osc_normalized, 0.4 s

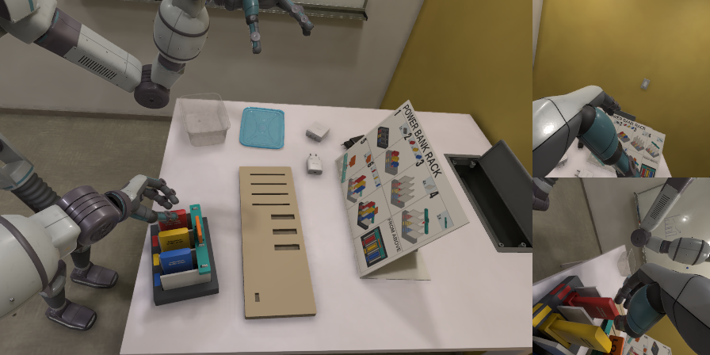R 569 -51 167, 60 33 -73, -46 89 2, 21, tips 19 37 152, 33 78 154, 9 79 153. L 752 288 494, 64 -55 -53, -73 -64 -22, 119, tips 21 14 152, 30 -130 154, 6 -130 154. Base. Camera 845 -520 876, -7 67 -74, 97 20 10

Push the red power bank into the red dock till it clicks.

[0.026, 0.352, 0.361, 0.007, -0.009, 0.000, 0.59, 0.012, -0.008, 0.006, 0.006, 0.004, 0.000, 0.000, 0.008, 0.006, 0.000, 0.000, 0.000, 0.000, 0.000, 0.000, -1.00, 0.000, 0.000, 0.000, 0.000, 0.000, 0.000, 0.000, 0.000, 0.000, 0.000, 0.000, 0.000]
